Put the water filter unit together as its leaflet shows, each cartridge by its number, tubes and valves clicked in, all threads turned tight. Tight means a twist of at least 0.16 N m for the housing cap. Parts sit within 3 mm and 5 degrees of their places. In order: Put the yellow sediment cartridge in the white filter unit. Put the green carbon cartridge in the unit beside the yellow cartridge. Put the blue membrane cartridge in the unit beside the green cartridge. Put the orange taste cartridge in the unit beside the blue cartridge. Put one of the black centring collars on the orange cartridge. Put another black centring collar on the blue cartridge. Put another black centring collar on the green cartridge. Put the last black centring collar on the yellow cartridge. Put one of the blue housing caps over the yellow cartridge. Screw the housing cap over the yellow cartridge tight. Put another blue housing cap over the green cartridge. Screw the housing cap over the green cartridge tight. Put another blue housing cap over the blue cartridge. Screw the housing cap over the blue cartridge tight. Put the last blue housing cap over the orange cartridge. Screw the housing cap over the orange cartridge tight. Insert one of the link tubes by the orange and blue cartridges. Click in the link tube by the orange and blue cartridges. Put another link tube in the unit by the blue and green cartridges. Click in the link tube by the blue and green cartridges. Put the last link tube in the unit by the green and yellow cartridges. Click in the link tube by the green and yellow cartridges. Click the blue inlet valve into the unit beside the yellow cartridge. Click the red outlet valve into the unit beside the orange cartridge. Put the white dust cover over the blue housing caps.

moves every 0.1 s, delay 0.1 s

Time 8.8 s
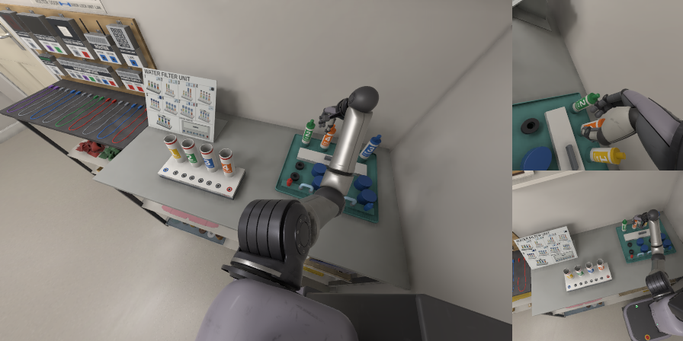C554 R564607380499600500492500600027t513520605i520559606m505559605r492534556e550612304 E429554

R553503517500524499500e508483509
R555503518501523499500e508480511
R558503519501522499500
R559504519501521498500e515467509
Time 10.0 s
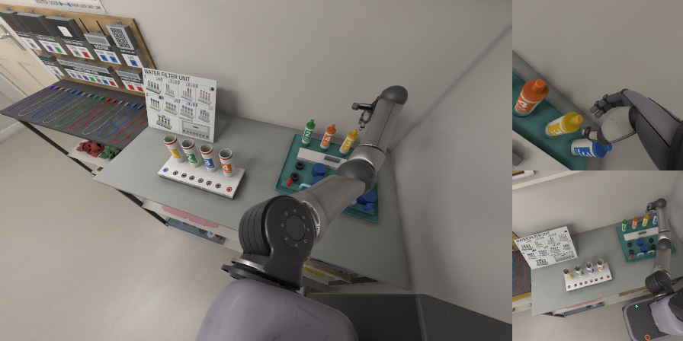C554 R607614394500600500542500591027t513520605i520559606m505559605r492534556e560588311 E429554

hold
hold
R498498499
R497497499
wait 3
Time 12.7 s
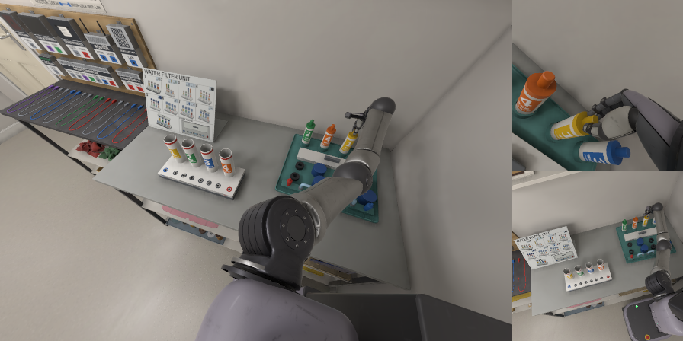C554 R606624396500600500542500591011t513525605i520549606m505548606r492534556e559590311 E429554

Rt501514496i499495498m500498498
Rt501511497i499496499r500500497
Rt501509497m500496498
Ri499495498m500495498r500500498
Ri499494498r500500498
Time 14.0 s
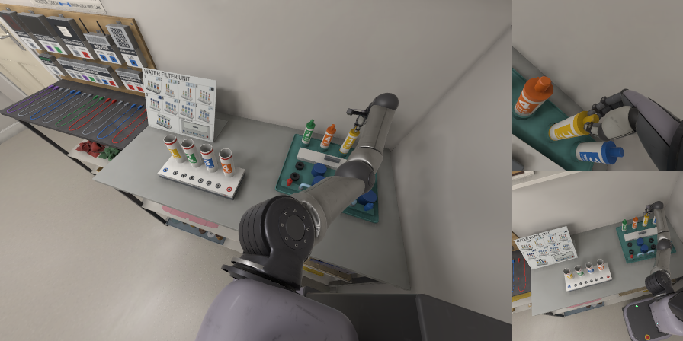C554 R606620396500600500542500591009t513528605i521549605m506550605r492535548e560589311 E429554

R485476491m499494498e504506491
R474477484500499500500e505517483
R460477478500497500500i499493498e505524476
R449477473500495500500e504525474
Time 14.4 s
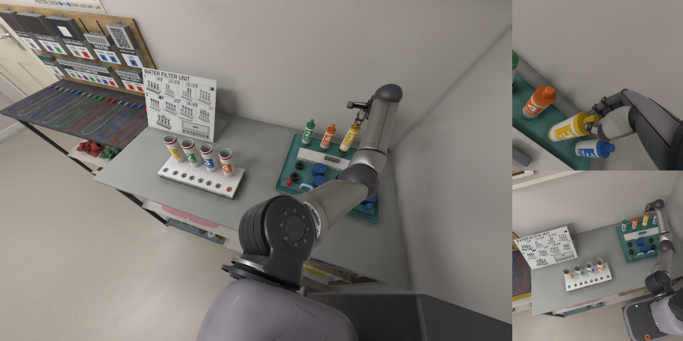C554 R600611393500600500542500591008t513528604i520549605m505549605r492536547e561590307 E429554

R442477472500494500500e502523476
R438478472499493500500e495525485
R436479474499492500500e487527496
R435479476499492501500e483526504
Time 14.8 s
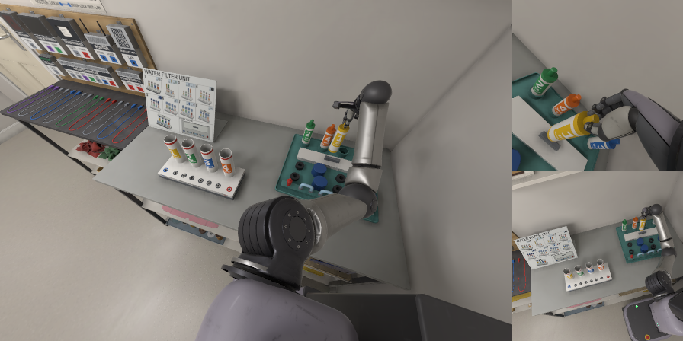C554 R581604384501600501535499594008t513528604i520549606m505549606r492536547e562599299 E429554

R435479477499491501500e484519506
R434480478499491501500e488512507
R434480480499490500500e491506508
R433480482500490500500e497498508
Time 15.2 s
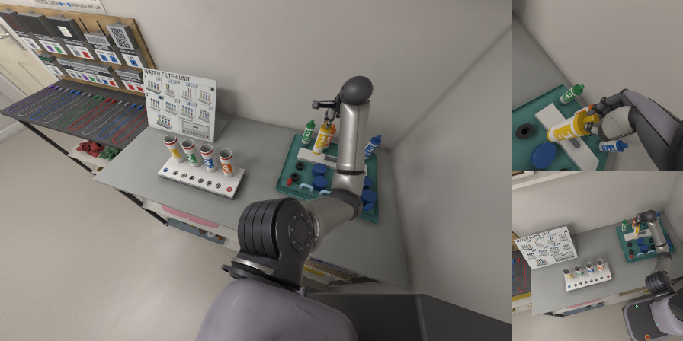C554 R560597376501600500525500597008t513528604i520549606m505549606r492536547e557606300 E429554

R433480484500490501500e506487506
R432481485500490501500e514475504
R431482486499489501500e516467507
R431483488499489500500e515461511
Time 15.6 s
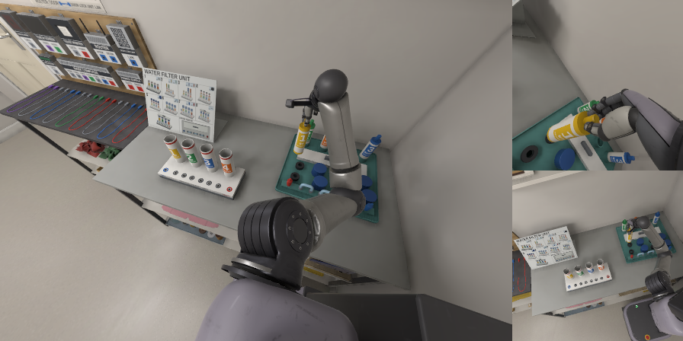C554 R537591370501600501514499599008t513528604i520549606m505549606r492536547e558603302 E429554

R430484490499488500500e510457517
R430484492499489500500e507452521
R429484493499489501500e497453528
R429485494499489501500e491455531
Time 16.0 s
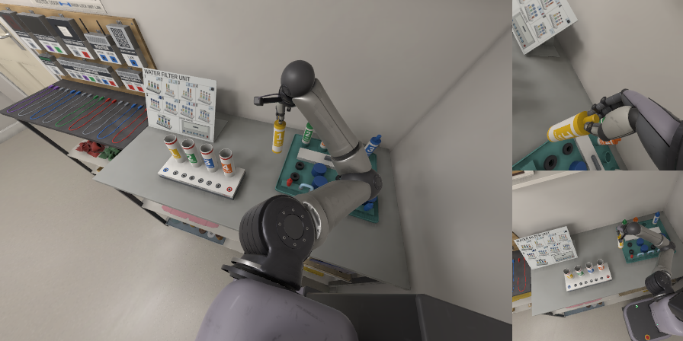C554 R514585367501600500501500600008t513528604i520549606m505549606r492536547e563589307 E429554

R429486495500488501500e478465537
R429487497500489501500e470474540
R429487499500489501500
R429488501500489500500
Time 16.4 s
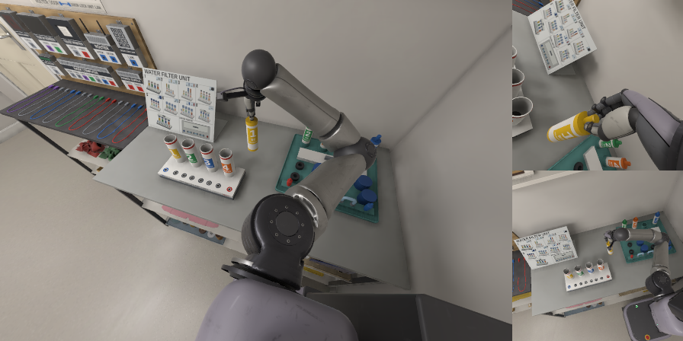C554 R490581365500600500488500599008t513528604i520549606m505549606r492536547e557576319 E429554

R430489502500489500500
R430489503500490500500
R430490505500490501500
R430491507500491501500
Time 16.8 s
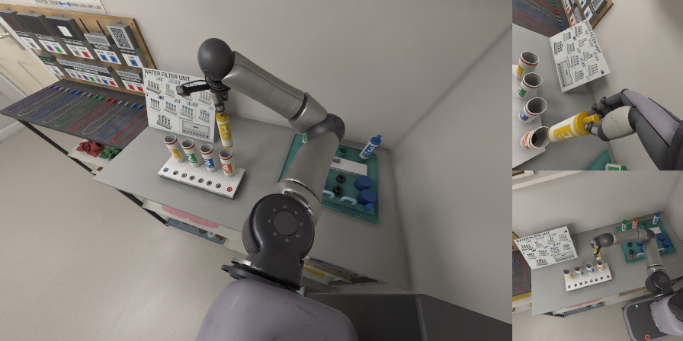C554 R466577366501600499475501597008t513528604i520549606m505549606r492536547e540570332 E429554

R431493508501491500500
R431494510501491500500
R431496512501492500500
R432497515501492501500
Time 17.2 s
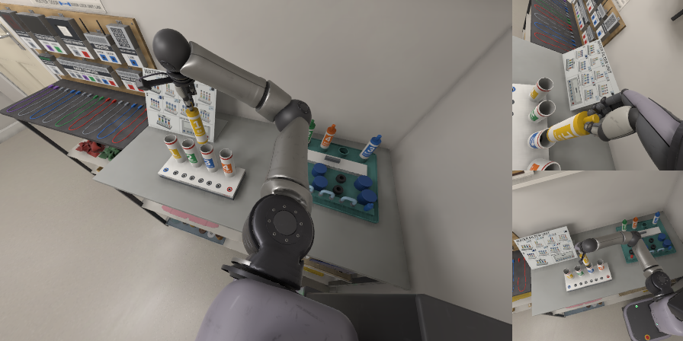C554 R442575370501600499465501594008t513528604i520549606m505549606r492536547e520565340 E429554

R433500516501493501500
R436503518501493501500
R441506518501495501500
R452508517501496501500e454497493
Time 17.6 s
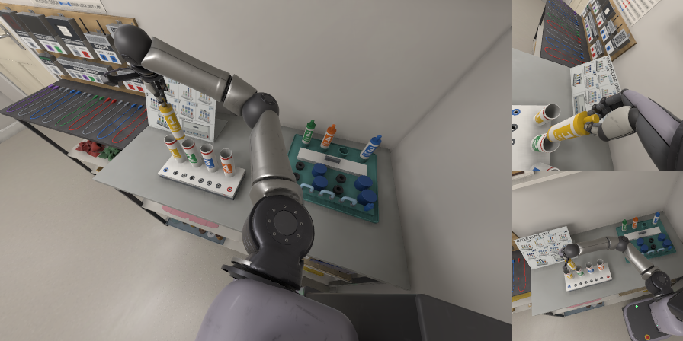C554 R419576375501600499457501590008t513528604i520549606m505549606r492536547e500561341 E429554

R466511513
R481510508
R492505504
hold
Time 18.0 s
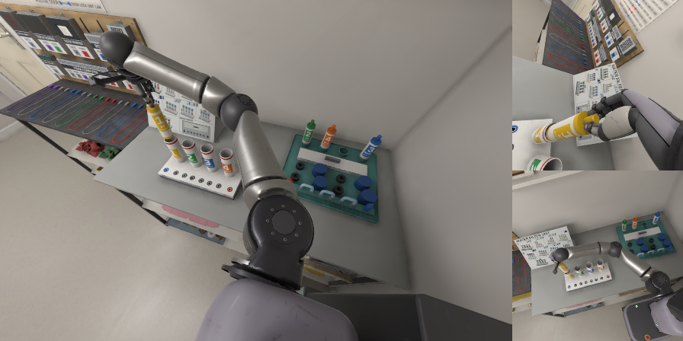C554 R408580380501600499455501589008t513528604i520549606m505549606r492536547e487561338 E429554

hold
hold
hold
R501499499
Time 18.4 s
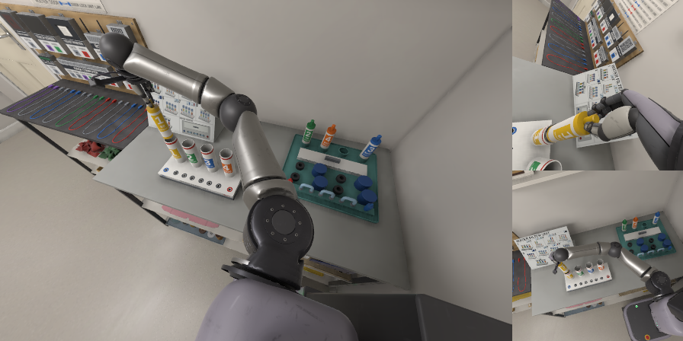C554 R407580380500600500455500589008t513528604i520549606m505549606r492536547e487561338 E429554

R502499498
R503499498m501494497
hold
hold
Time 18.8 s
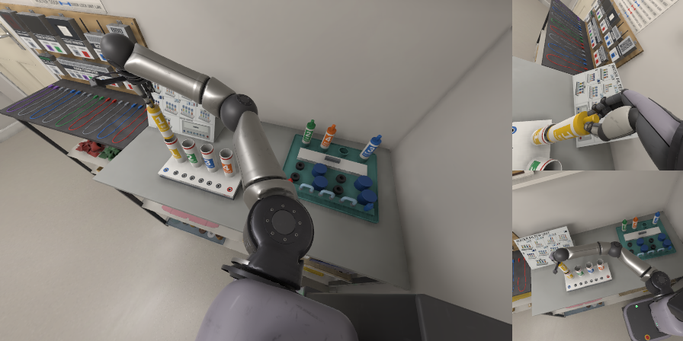C554 R408580380500600500455500589008t513528604i520549606m505549606r492536547e487561338 E429554

hold
hold
R501499497502500501500
R501501496503500501500
